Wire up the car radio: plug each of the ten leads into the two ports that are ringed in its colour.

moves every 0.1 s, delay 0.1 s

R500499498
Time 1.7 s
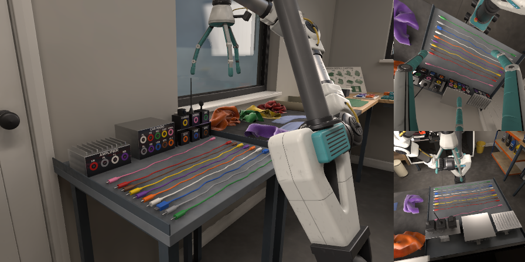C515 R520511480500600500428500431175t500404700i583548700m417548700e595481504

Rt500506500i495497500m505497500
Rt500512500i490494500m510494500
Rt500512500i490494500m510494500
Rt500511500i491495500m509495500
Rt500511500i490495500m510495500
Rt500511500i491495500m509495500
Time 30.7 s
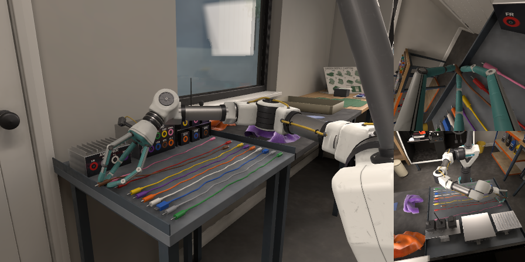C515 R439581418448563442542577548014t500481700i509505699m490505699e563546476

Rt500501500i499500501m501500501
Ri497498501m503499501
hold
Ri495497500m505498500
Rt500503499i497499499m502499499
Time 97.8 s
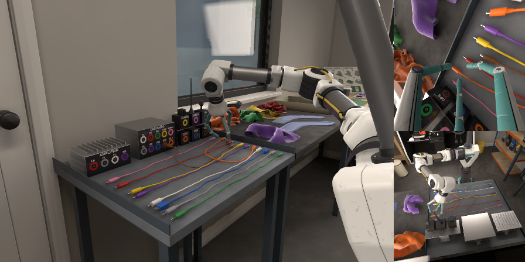C515 R530582533520585548438550439044t500471700i525514699m475515699e603521484

hold
R499497506500499495500t500506500i496499500m504497500
R498495514499498489500t500511500i491495500m509495500
R496497517498498485500t500510500i490494500m510494500
R496501515498498485500t500503499i496497499m504498499
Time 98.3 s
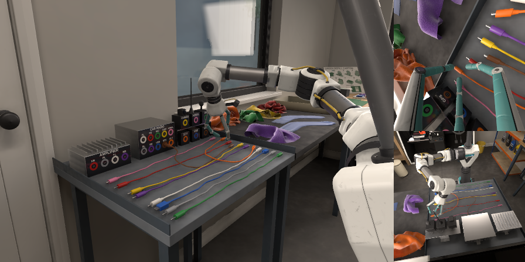C515 R530581536526584548443553437030t500480700i519511699m481511699e600521483

R498506508499499489500t500502500i499499500m501500500
R500511504t500502500i498499500m501499500
R500512500t500504500i496498500m503498500
R501510499t500501500i499499500m502499500
R500507498t500499500
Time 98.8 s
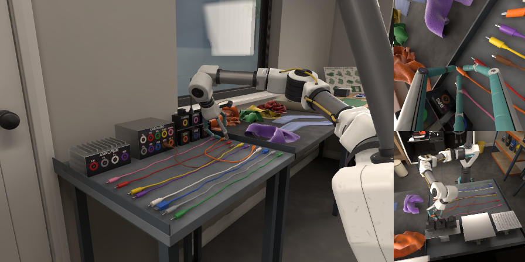C515 R529585539536581547451559436019t500485699i514508699m486508699e590523482

R500505499
Rm499501501
hold
Ri501504502m499503502
Rt500504500i497501501m503501501
Rm503500501
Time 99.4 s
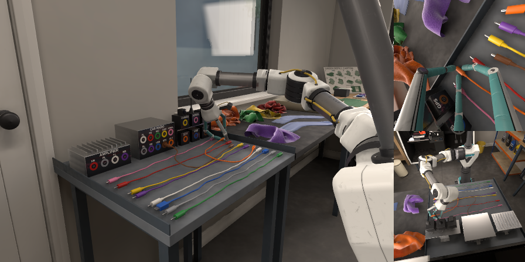C515 R529586539536581547451559436018t500483699i514506699m486506699e590523482

Rt500504500i496500501m504500501
Rt500499500i496501501m503500501
Rt500503499i497501499m503501499
hold
Rt500503499
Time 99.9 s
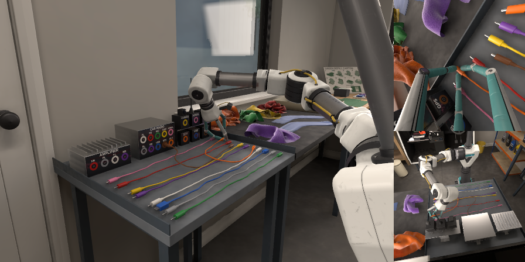C515 R529586539536581547451559436011t500487699i511504699m489504699e590523482

R501501499m502501500
hold
Rt500501500
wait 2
R501480498
R502461499499502501500
R509455503498504502500t500501500e501482493
R517467506497505503500e507489497
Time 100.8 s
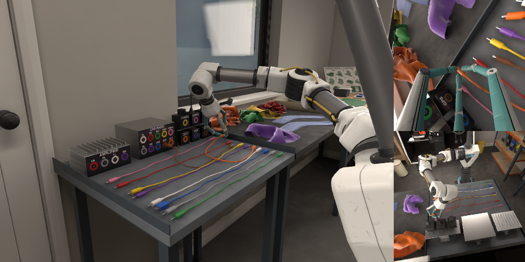C515 R530579539536581546450558436012t500488699i511505698m489505699e591521482

R519494511497504502500
R515513511498504502500
R508517507
hold
hold
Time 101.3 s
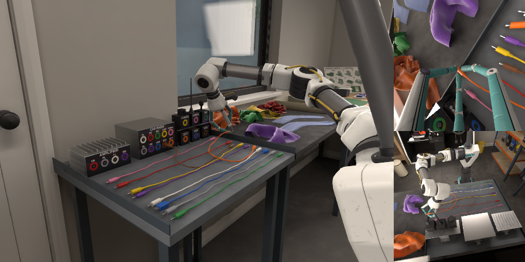C515 R535579543536584541445555437011t500488699i511505698m489505699e594520482

hold
hold
hold
hold
R501500498
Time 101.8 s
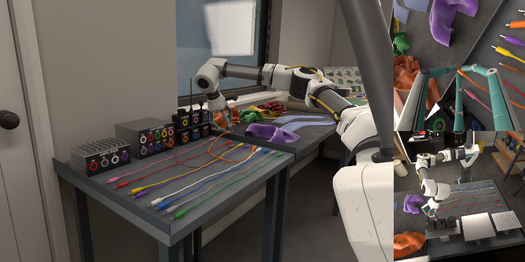C515 R536579543536584541444555437011t500488699i511505698m489505699e594520482

hold
hold
R501500499
hold
hold
R498503497506500495500i499500500m501500500
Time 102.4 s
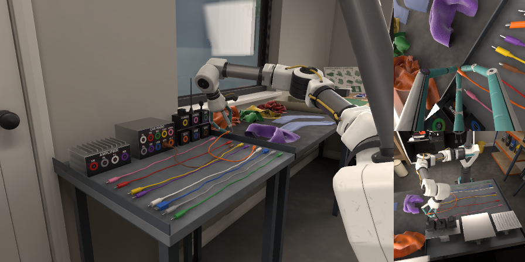C515 R536579543536584541444555437012t500488699i511505698m489505699e594520482

R496506495512500490500i500500501m500500501
R495509492516500485500t500499500i501501500m499501500
R495511492517500484500t500498500i501501500m499501500
R496511494517500484500i502501499m498501499
R497510495516500485500i501501500m498501500
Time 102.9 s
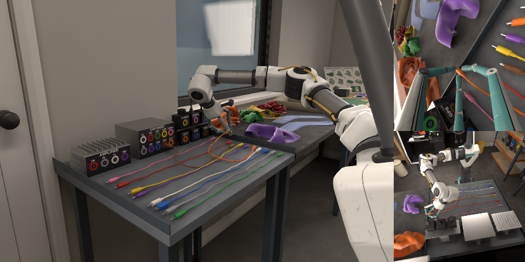C515 R535581542548568555455574449017t500482700i512506699m488506699e585520480

R498507497512500490500
Rt500505499
Rt500507498
Rt500503499i499500501m503500500
Rt500502499i497499501m504499500
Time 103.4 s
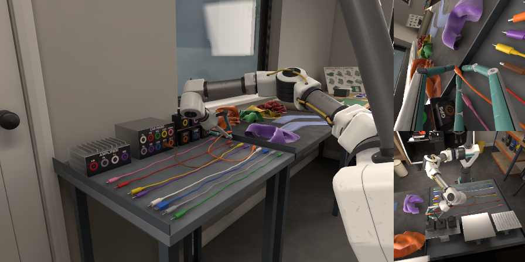C515 R535582542555554563464584460020t500480700i513507699m486506699e581521478

Rm504499500
Rt500502499i495498500m504498500
Rt500501500i495498500m504498500
Ri495497500m504498500
Rt500501500i496497500m504498500
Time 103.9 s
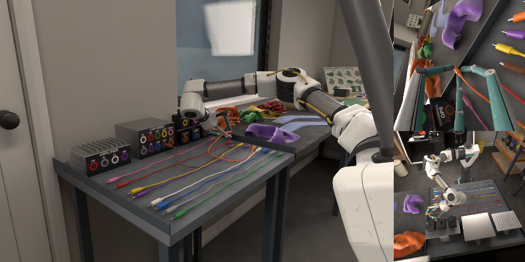C515 R535582542555554563464584460014t500479700i508505700m492505699e581521478

Ri496497500m504498500
Rt500502499i499499499m501500500
Rt500507498i494497497m505497498
Rt500510497i491495495m508496496
R500499498501500498500
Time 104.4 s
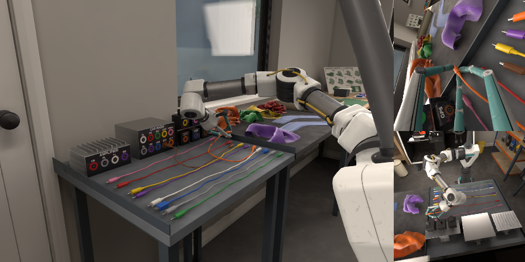C515 R535582542555554563464584460009t500478700i505502699m495502699e581521478

R499498498503500497500
R499496497504500496500t500508498
R499492497504500497500
R500492498503500498500
Ri492496497
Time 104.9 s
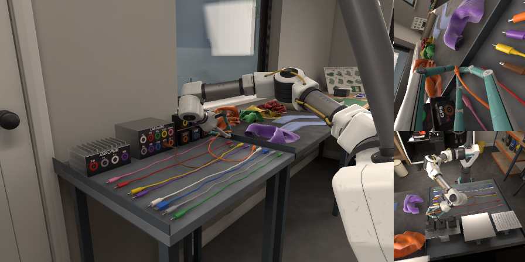C515 R535581542557549565467587463007t500481699i504502699m495502699e579521477

hold
hold
R498493493501492499500t500508498i490494496m510495496
R495487487502484498500t500512496i484491493m515492493
R491480480502478498500t500513496i483491492m516491492
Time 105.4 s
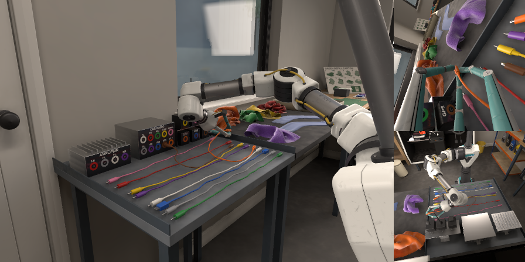C515 R534580542557548567469588464007t500481699i504502699m495502699e579520477

R488477477503477499500
R484477474502478499500e520478495
R482478472503478499500e518480495
R480479470503478499500
R479481469503477499500
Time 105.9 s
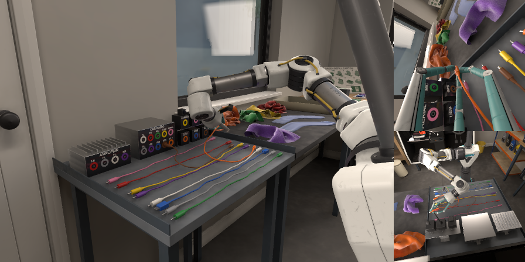C515 R527571534532544584484590459005t500482698i504502699m495502699e589510476

R478484469503477499500
R477487469503477499500
R476489469503477500500
R476492469503477500500
R475495469503477500500
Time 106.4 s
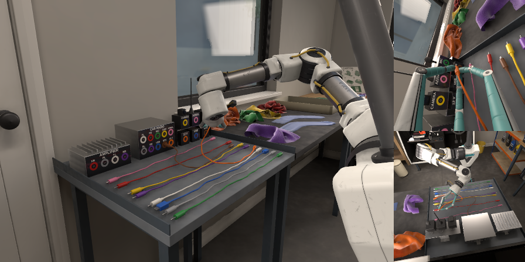C515 R514564520498539592501592461005t500482698i504502699m495502699e597505475

R475498469503477500500e512509507
R474501471503477501500e513512509
R475505472503477501500
R475509474503477501500
R475513476503477501500
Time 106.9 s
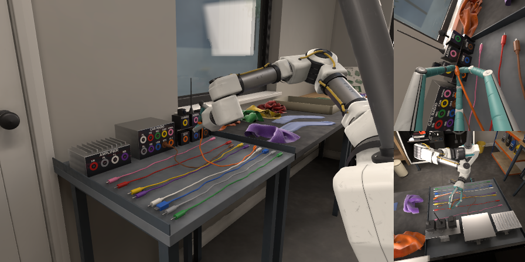C515 R502564509470535589511594467005t500482698i504502699m495502699e601507477

R475519480502476501500
R477524484502476502500e515519510
R480528489502476502500
R483529495502478502500
R487528500502483502500
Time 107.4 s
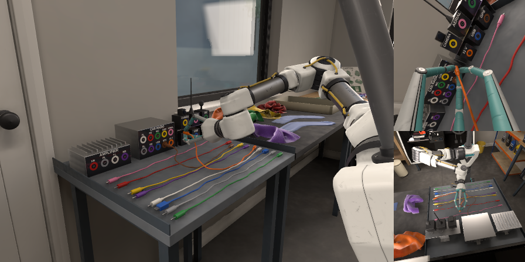C515 R489574499438531572520595477005t500482698i503502699m495502699e609515482

R490525503501488501500
R493517502
R497508501
hold
hold
